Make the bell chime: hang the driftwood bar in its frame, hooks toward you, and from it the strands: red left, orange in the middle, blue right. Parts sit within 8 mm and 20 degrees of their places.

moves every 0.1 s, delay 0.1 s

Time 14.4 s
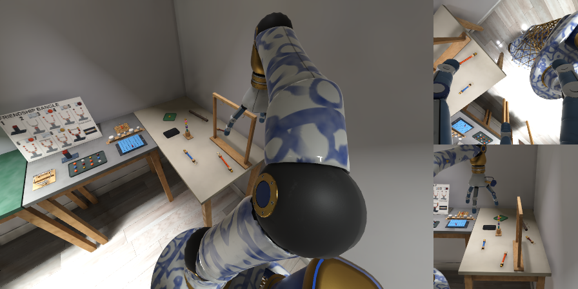C543 R528575347500600500448500415142t500418647i571541647m429541647e521537270

hold
B501501498
B504503494
B509506488
B514508481
B519511474
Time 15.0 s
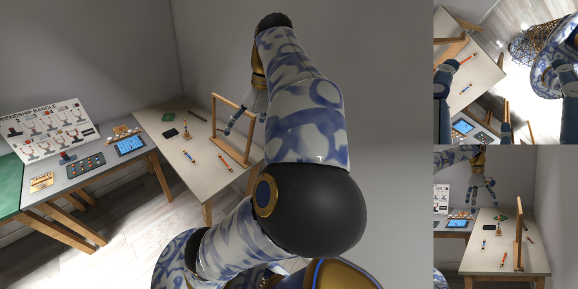C543 R528575347500600500448500415142t500418647i571541647m429541647e521537270

B524514467
B528517461
B532519456
B536521450
B540522445
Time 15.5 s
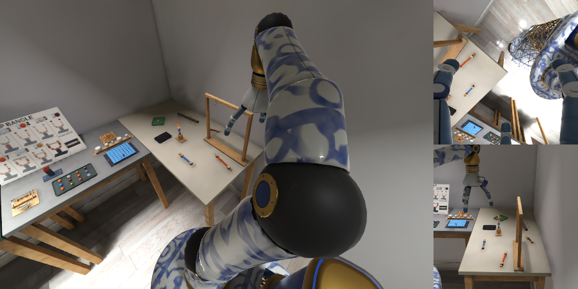C543 R528575347500600500448500415142t500418647i571541647m429541647e522537270

B544524440
B547526436
B551528431
B553529428
B555530425
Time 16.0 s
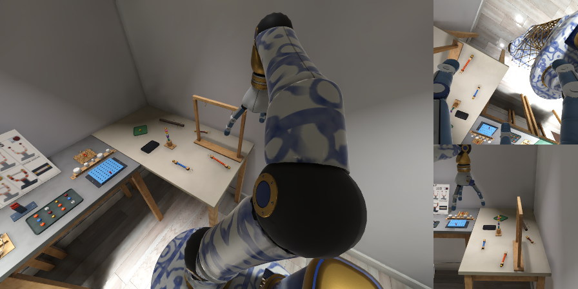C543 R528575347500600500448500415142t500418647i571541647m429541647e521537270

B557531423
B559532421
B560532419
B560532418
B560533418
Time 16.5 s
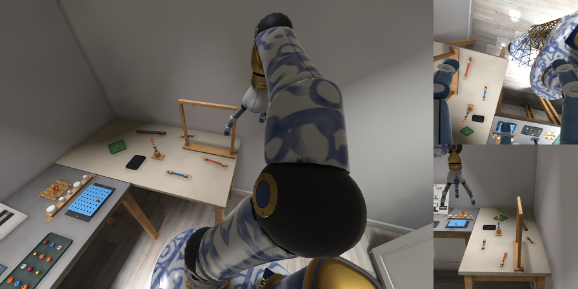C543 R528575347500600500448500415142t500418647i571541647m429541647e524537270

B560533419
B559532420
B558531421
B557531423
B555530425
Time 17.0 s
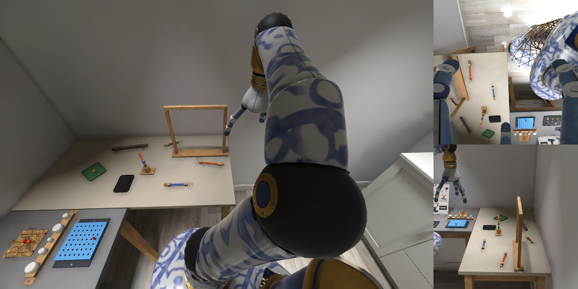C543 R528575347500600500448500415142t500418647i571541647m429541647e524537270

B553529428
B550528432
B547526436
B544524441
B541523445
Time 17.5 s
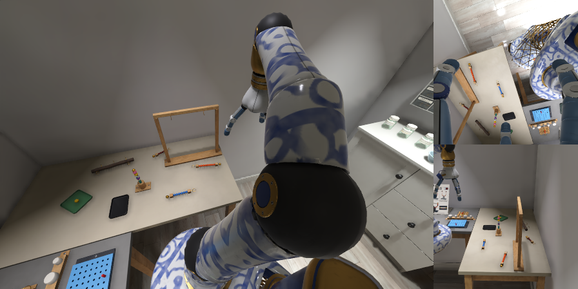C543 R528575347500600500448500415142t500418647i571541647m429541647e521537270

B536521450
B531519456
B528516462
B524514468
B519511474
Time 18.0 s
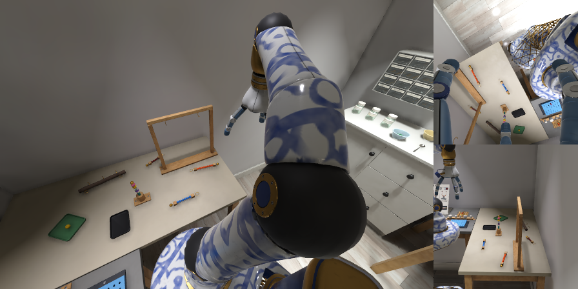C543 R528575347500600500448500415142t500418647i571541647m429541647e522537270

B513509480
B509506487
hold
hold
hold
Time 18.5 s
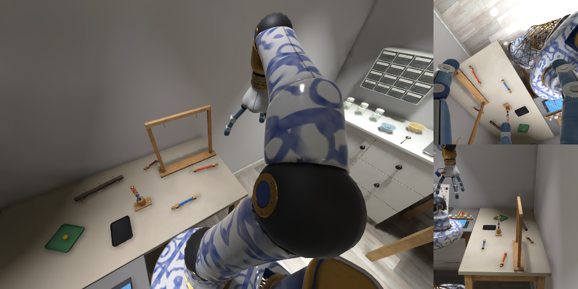C543 R528575347500600500448500415142t500418647i571541647m429541647e521537270

hold
hold
hold
hold
hold
R483508502500499499500t500504500i496498500m504498500
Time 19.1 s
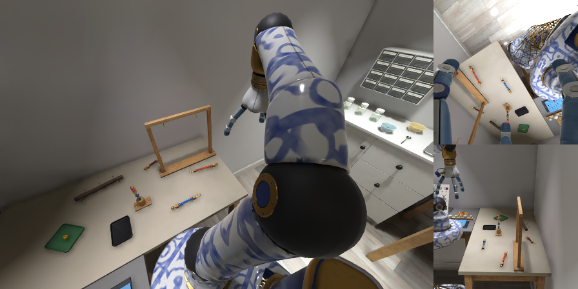C543 R528575347500600500448500415142t500418647i571541647m429541647e521537270

R464517505500497499500t500510500i492495500m508495500
R448524507500496498500t500512500i490494500m510494500
R440528507500495498500t500510500i491495500m509495500
R437530507501494498500t500507500i491495500m509495500
R435531507502494499500t500505500i491495500m509495500
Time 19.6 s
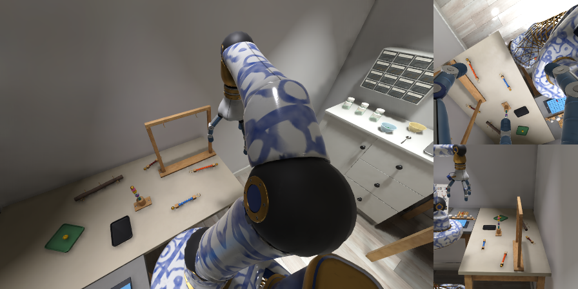C543 R506586350504600500454502411120t500432647i559534647m441534647e516535271

R436531506503494498500t500505500i491495500m509495500
R436531506503493498500t500506500i491495500m509495500
R436531505503492498500t500507500i491495500m509495500
R436532506503492498500t500508500i491495500m509494500
R436532506503492499500t500508500i490494500m510494500
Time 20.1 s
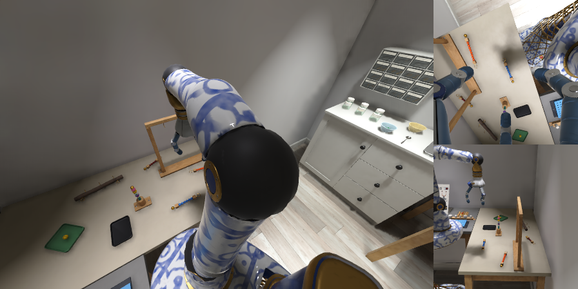C543 R477601353508600504464507407095t500440647i547527647m453527647e506533277

R436532506503492499500t500508500i496498500m504498500
R437533506503491499500t500508500i496497500m505498500
R437533506503491499500t500508500i497498500
R437533507503491499500t500502499i495497499m505497499
R437534507503490499500t500511498i483490496m516490496
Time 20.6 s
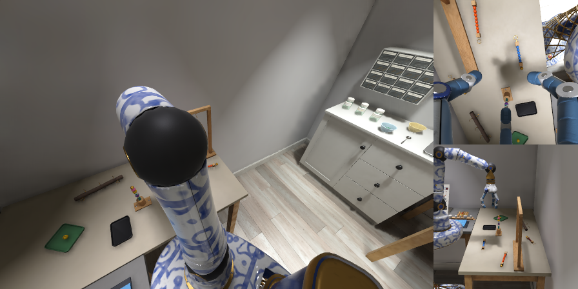C543 R441619357512599510480512403072t500454647i537521647m463522647e475534288

R438535508503489500500t500504500i500500499m500499500
R438535508502488501500i504502501m496502501
R439535509502487501500
R439535509502486502500
R438535509501484503500i501501500
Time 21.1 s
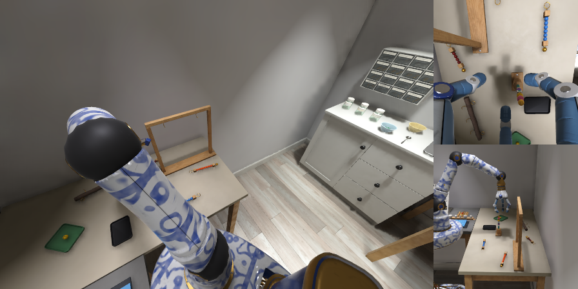C543 R412636361512598515498515401065t500458647i535520647m465520647e454543294

R439535509501483504500e461533515
R439536509502482504500
R439536507502481505500
R439536508502480505500
R439536508502479506500
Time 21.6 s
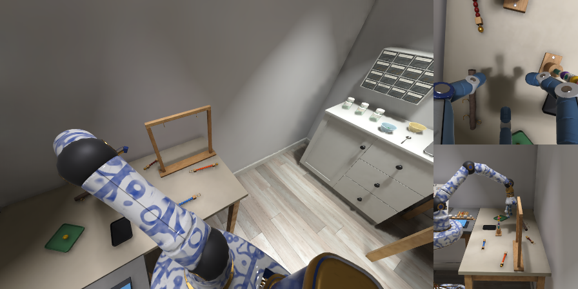C543 R381654365503598518526517405067t500458647i536521647m464521647e434561303

R438536508502478506500
R441534508502479507500
R451528506502482506500
R464521505501487505500
R480511503501493503500
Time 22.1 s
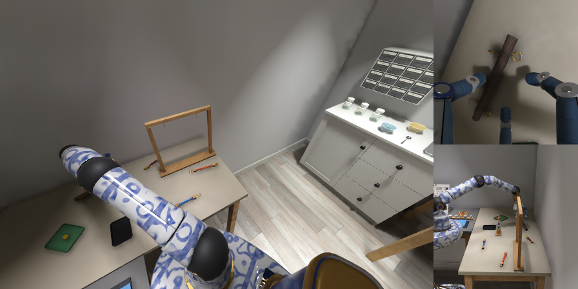C543 R350673369488598519558522422067t500458647i536521647m464521647e421590314

R493504502501497502500
hold
hold
hold
hold
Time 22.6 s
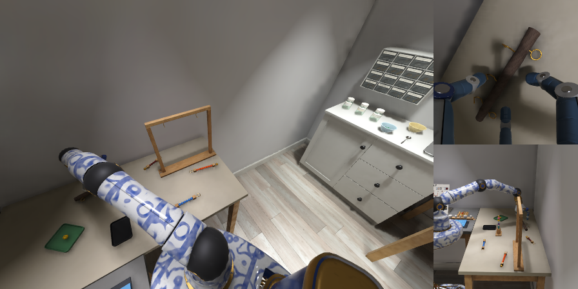C543 R346675369485597519561524424067t500458647i536521647m464521647e421592315

R499499500
R499499501
hold
hold
hold
R500507501t500506500i495497500m505497500
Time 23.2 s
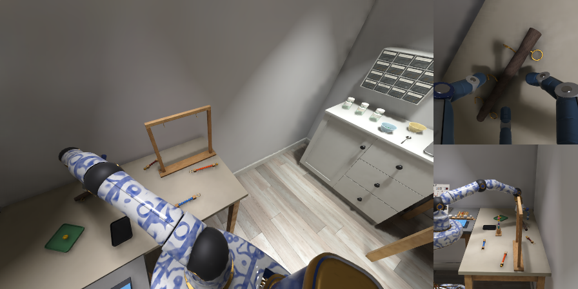C543 R346675370485597519561524424067t500458647i536521647m464521647e421592315

R501515503t500512500i490494500m510494500
R501518504t500512500i489494500m511494500
R500515503500500501500t500504499i495497499m505497499
R500513501t500502500i499499500m502499500
R500511501t500502499i498499499m502499499
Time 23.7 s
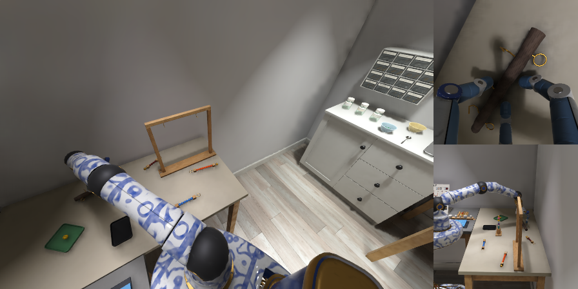C543 R346682371485597519561524424045t500469646i527515646m474515646e420597316

R499508501t500507499i493496498m508496498
R499506501t500501500i499499500m502499500
Rt500504499i495497499m506497499
R500500500t500498501i502501501m497501501
hold
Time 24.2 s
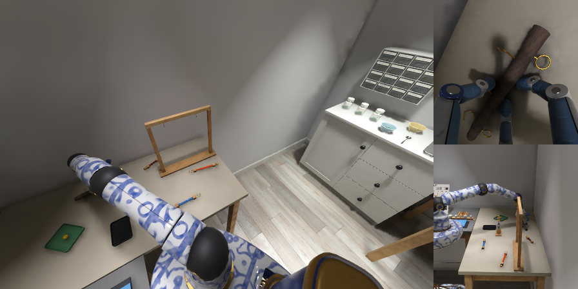C543 R346685371485597519560524424034t500474646i522513645m479512646e420599317

hold
Rt500504502
Rt500504501m499501500
Rt500504501
Rt500504501
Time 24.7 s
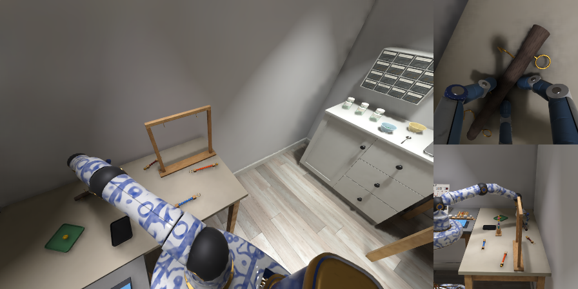C543 R346685371485597519560524424037t500476648i524514646m475514646e420599317

Rt500504501
Rt500505500
Rt500506499
hold
Rt500505500
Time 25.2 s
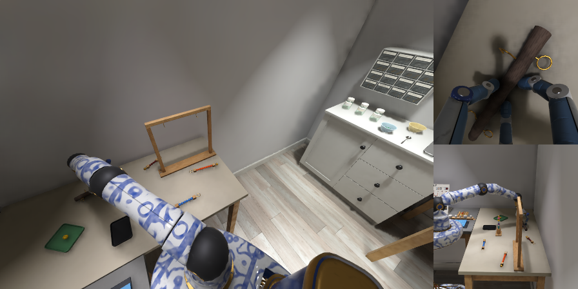C543 R346685371485597519560524424035t500481649i525515646m475515646e420599317

Rt500505500
Rt500506499
Rt500509497
R501498500t500512495
R503487498499501500500
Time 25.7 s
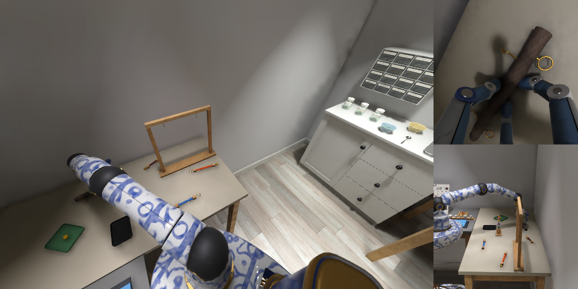C543 R346685371485597519560524424034t500484649i525517647m475517647e420599317

R507472497498503500500
R519457493494508501500e512457494
R531448489489515501500e520445493
R539445486487519502500
R543446487486521502500
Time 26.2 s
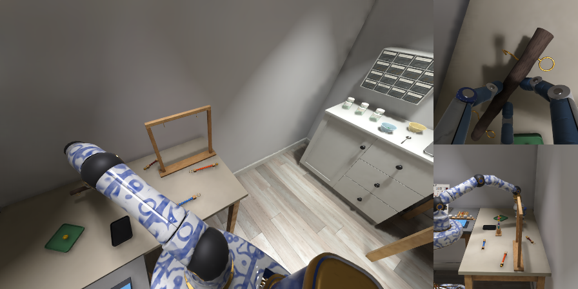C543 R355667367485598511548517414034t500486648i525518647m475518647e425582314

R545448488485523502500
R547449488484525503500
R551453488484526504500
R555458488483527506500
R557466488483529507500
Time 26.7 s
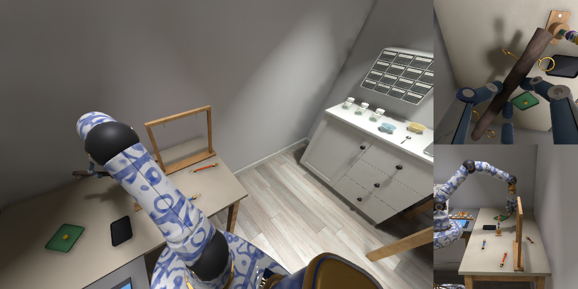C543 R379641360478597494507495400034t500486648i525518647m475518647e445555311

R558473488484530509500
R557480487485530510500
R555486487486530511500
R552492487486531511500
R549495488487531511500
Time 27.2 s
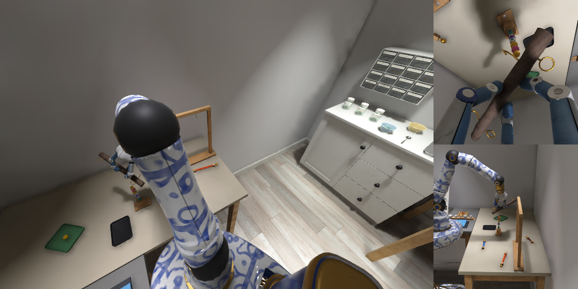C543 R409630353451587489455464418034t500486648i525518647m475518647e476536298

R544496491488531512500
R540496495489530513500
R535496500489530513500
R532496506490530514500
R529496513491530515500
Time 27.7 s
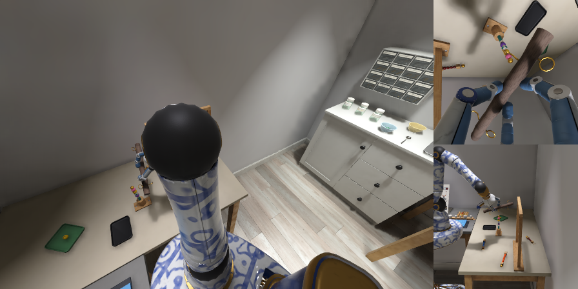C543 R427627351432573504434440455034t500486648i525518647m475518647e488532287

R526495520492529516500
R523494528493529517500
R521494535495529518500
R521495542497529519500
R520495547499530519500
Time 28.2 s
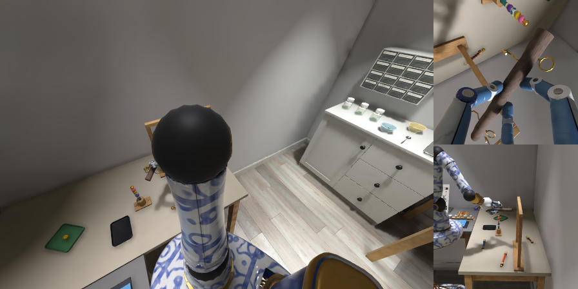C543 R441623368422549539447415501034t500486648i525518647m475518647e491533288

R519496551501530518500
R520497552503529518500
R521499552504529517500
R520500549504528516500e477513533
R515500537504522512500e479512526
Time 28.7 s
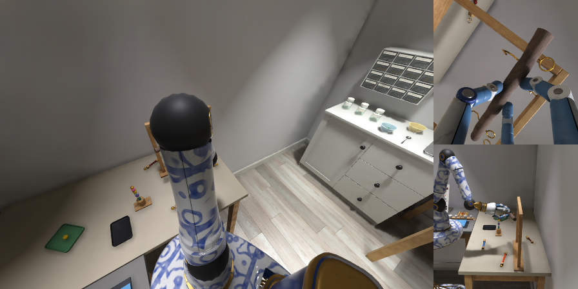C543 R451622392438527574478404516034t500486648i525518647m475518647e485536301

R510501524504516508500e485509518
R505500512
R500500504501503502500
hold
hold
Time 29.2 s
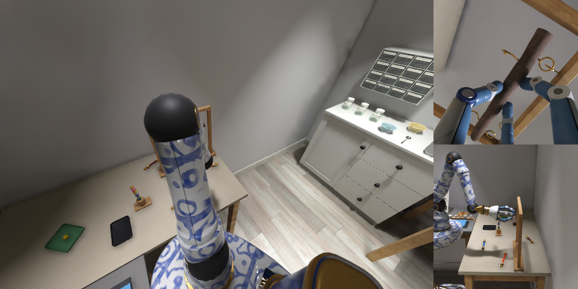C543 R456622402451518585491402516034t500486648i525518647m475518647e479539309

hold
hold
R499487503496500497500
R499476506493501495500
R499479506494501496500
R497492508
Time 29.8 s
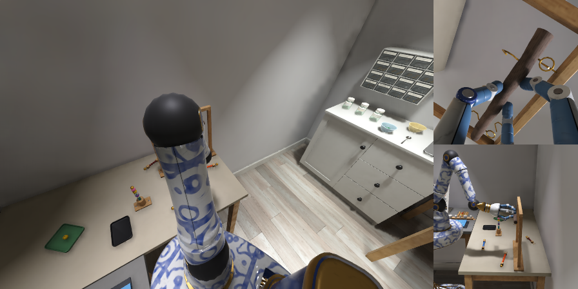C543 R455617403452524584488403520034t500486648i525518647m475518647e482536303

R495499510
R495500510
R495502508
R496505507
R497506505
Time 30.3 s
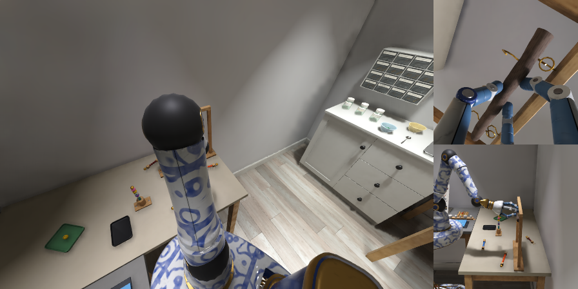C543 R453616408453527584487404523034t500486648i525518647m475518647e482537303

R498505503
R499505502
R499505502
R500503501
hold
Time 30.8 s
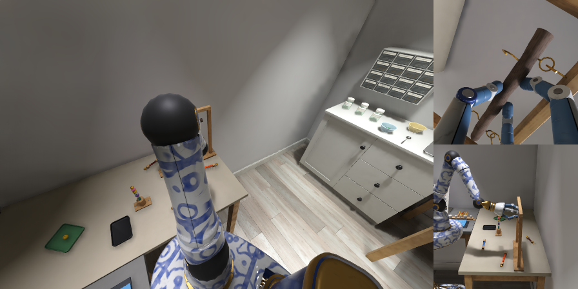C543 R452619409453527584487404523034t500486648i525518647m475518647e480538306

hold
R500500500
Rt500503499i500497500m500497500
R500501500t500501500i500499500m500499500
Rt500499500i501500500m499500500
R500500501i501501500m499501500
